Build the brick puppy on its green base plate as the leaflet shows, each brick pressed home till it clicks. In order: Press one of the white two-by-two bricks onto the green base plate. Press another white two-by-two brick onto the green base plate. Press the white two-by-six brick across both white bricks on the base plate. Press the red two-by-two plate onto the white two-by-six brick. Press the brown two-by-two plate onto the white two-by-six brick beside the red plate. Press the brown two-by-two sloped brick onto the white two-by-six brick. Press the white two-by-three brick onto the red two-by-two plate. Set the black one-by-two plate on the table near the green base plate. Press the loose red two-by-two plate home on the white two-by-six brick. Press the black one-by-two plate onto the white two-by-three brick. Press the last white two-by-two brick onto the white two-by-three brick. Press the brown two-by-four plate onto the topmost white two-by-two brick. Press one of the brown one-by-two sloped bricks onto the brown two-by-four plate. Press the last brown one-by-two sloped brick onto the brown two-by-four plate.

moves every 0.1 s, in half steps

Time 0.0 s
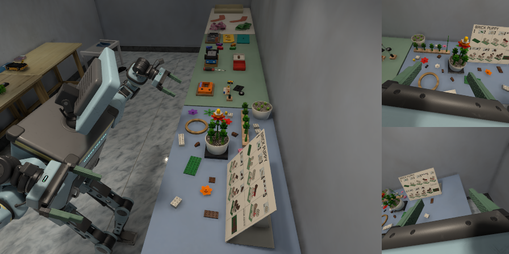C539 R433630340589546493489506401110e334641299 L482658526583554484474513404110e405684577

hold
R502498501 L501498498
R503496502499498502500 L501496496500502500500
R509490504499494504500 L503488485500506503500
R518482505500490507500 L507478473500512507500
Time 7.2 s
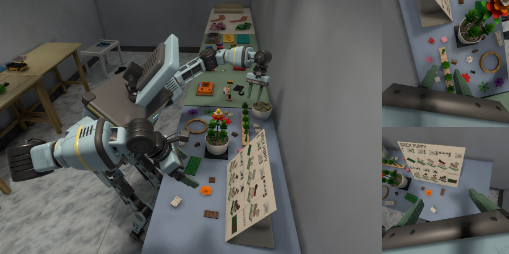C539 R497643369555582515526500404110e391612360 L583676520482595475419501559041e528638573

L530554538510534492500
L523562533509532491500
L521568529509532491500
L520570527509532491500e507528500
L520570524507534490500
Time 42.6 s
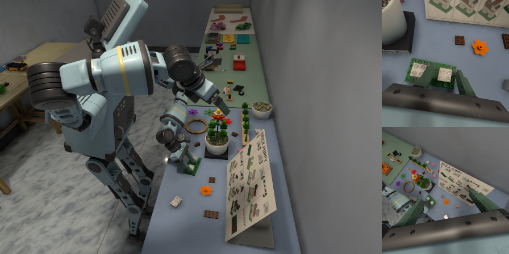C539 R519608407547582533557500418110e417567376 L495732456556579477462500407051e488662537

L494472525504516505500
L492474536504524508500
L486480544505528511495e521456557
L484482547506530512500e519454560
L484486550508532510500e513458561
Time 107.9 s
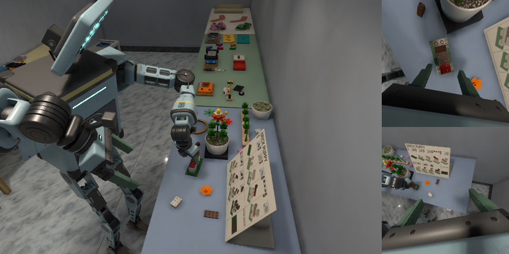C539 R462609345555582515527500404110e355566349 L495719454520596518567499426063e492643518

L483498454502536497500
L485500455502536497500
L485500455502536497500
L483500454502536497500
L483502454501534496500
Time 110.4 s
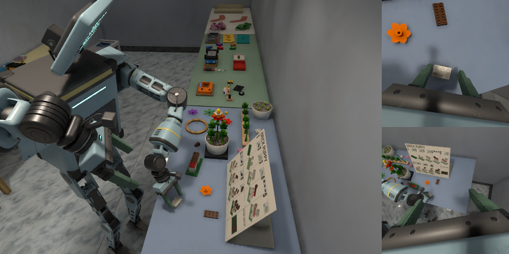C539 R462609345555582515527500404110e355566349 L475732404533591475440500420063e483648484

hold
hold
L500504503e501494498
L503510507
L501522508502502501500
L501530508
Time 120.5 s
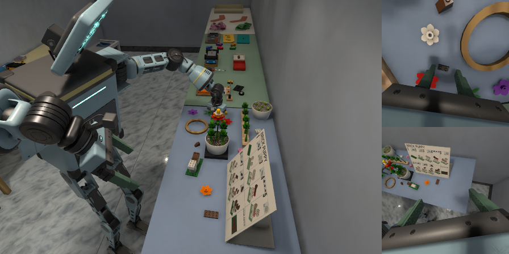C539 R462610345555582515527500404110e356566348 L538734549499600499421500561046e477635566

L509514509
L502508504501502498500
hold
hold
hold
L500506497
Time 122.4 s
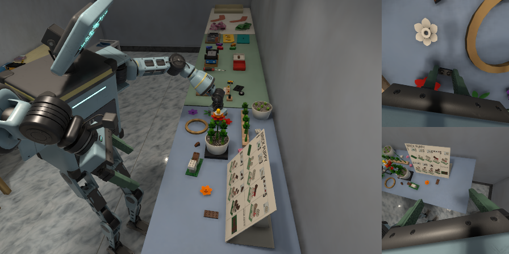C539 R462610345555582515527500404110e356566348 L540742549500600500424500565031e479640562

L500500500500500500467
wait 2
L500498500
L498494499
L495486494
L489478488500498500500
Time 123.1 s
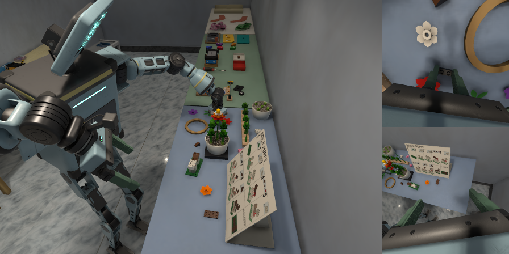C539 R462610345555582515527500404110e356566348 L539739548500600500424500565031e478639563

L476472476500496500500e491470520
L460468462500496500500
L448466449499494502500
L438468439499492502500
L434468431499492502500
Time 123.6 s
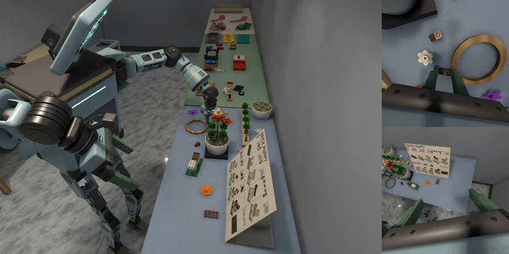C539 R462610345555582515527500404110e356566348 L526730536500600500421500561031e474631571

L432470430499492502500
L431470432499492502500
L432468430500494500500
L434470427500494500500
L438474425499494502500e514488488
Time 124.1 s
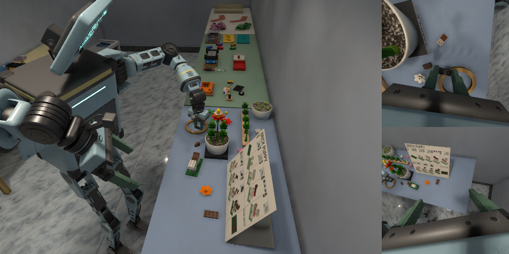C539 R462610345555582515527500404110e356566348 L506722517500600500417500556031e470629575

L447478419e527490472
L459482412
L468488407500498500500
L476492402
L484494401499494502500
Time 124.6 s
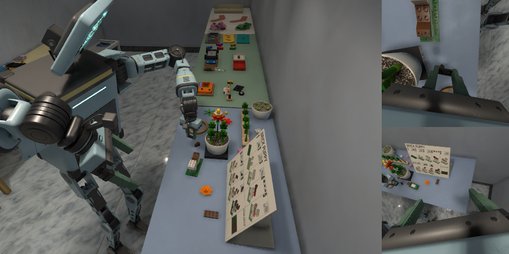C539 R462610345555582515527500404110e356567348 L496718492500600500416500554031e481628562

L491496398499490502500
L497496397500486500500e543500408
L499496397500484500500e538498404
L503496399498484499500e528502408
L499500404500484500500
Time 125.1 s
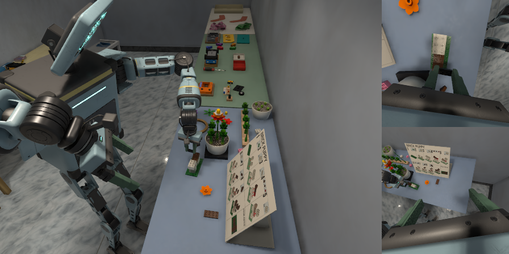C539 R462610345555582515527500404110e356566348 L495717464500600500409499542031e491628537

L501502415498486499500
L501510430498488499500
L502512452500492500500
L501512471500496500500
L500510490
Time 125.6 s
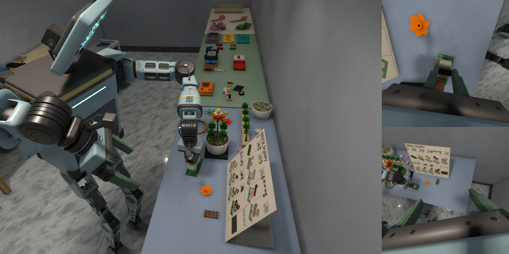C539 R462610345555582515527500404110e356566349 L494719450499600500406499534031e493632521

L501506498
hold
hold
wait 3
L498502496
L497502493
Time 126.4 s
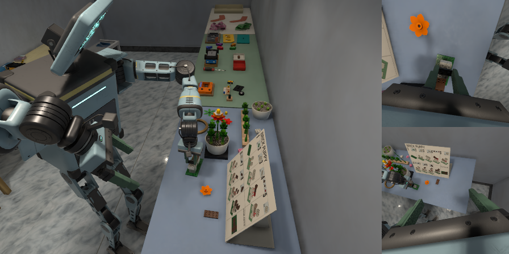C539 R462610345555582515527500404110e356566348 L494720449500600500406500534031e493632520

L497504490
L499506492
L499508494
L501508498
L500508500
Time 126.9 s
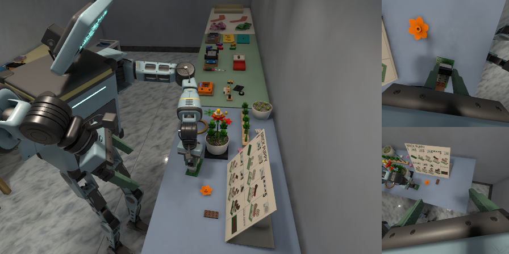C539 R462610345555582515527500404110e356566348 L494722448500600500406500534031e493633518

L499508502
L499510502
L500510500
hold
hold
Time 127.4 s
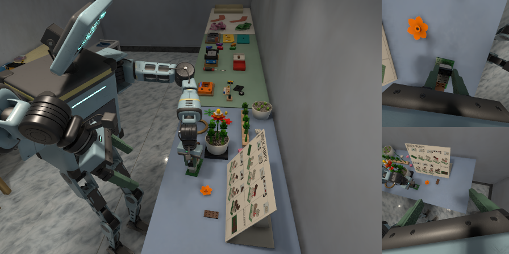C539 R462610345555582515527500404110e356566348 L494722448500600500406500534031e493634518

hold
hold
L500500503
L500490503
hold
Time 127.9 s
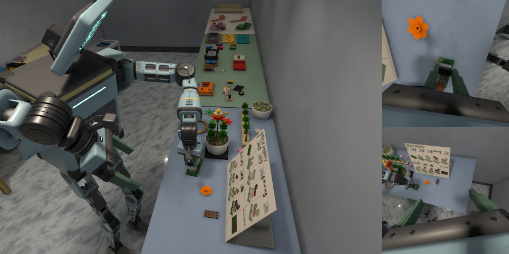C539 R462610345555582515527500404110e356567348 L494721448500600500406500534031e493634519

L501494498
hold
hold
L500500500
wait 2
L500496500
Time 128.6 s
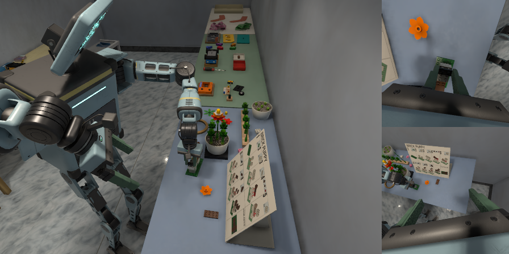C539 R462610345555582515527500404110e356566348 L494721448500600500406500534031e493633519

L500492500
L498494499500498500500
L498502499
L498506499
L500508500
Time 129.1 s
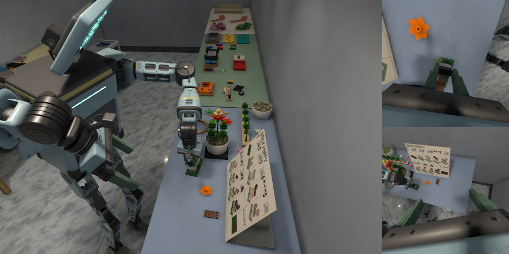C539 R462610345555582515527500404110e356566348 L494721448500600500406500533031e493633518

L500510500
L500510500
L500508500
L500508500
hold
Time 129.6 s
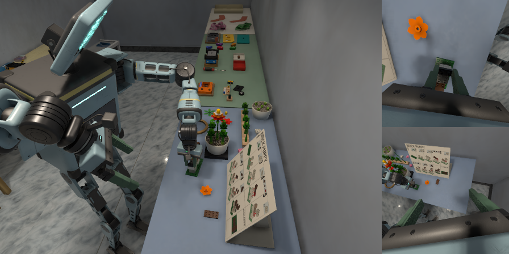C539 R462610345555582515527500404110e355566349 L494722448500600500406500533031e493634518

hold
hold
hold
L500506500
L500508500
hold
hold
hold
L500510500
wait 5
L500512500
L500514500
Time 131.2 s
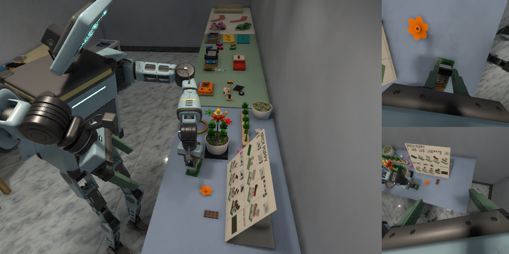C539 R462610345555582515527500404110e356566348 L494722447500600500406499533031e493634518

hold
L500514503
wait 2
L500518503
L500520503
hold
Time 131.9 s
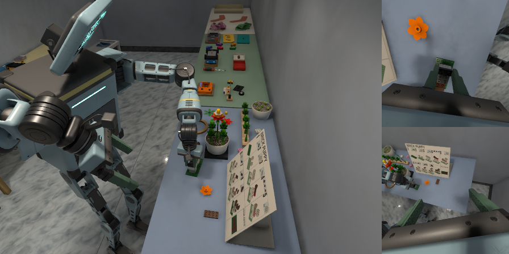C539 R462610345555582515527500404110e356566348 L494722447500600500406500533031e493634518

hold
L500524503
L500528503500500503500
L501528506
hold
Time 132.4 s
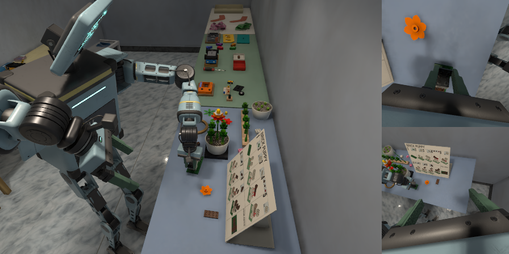C539 R462610345555582515527500404110e356567348 L494726447498600501406498533031e493637517

hold
hold
L499502502
hold
L502504501
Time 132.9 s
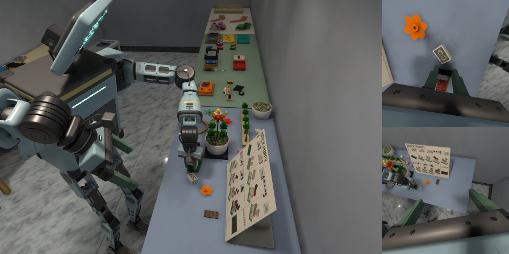C539 R462610345555582515527500404110e355566349 L494726448499600500406499533031e493636517

hold
L499502502
hold
hold
L500502500
L499502502
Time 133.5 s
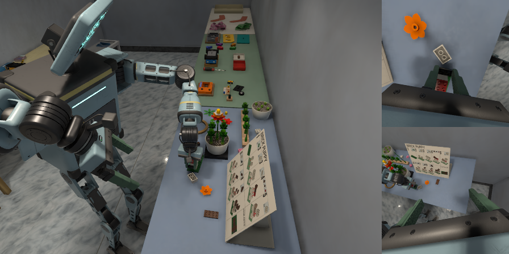C539 R462610345555582515527500404110e355566349 L494726448498600500406498533031e493637517

L495502504
L486502512e501492508
L473500525
L460498540
L452496557
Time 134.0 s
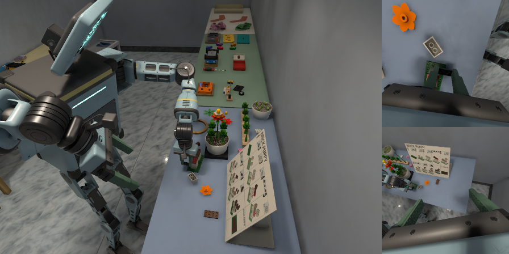C539 R462610345555582515527500404110e356566348 L487726455499600500406499533031e493635522

L454498573501500498500
L460504584
L468514587500500500500
L476526583e479502571
L484536572e482506553
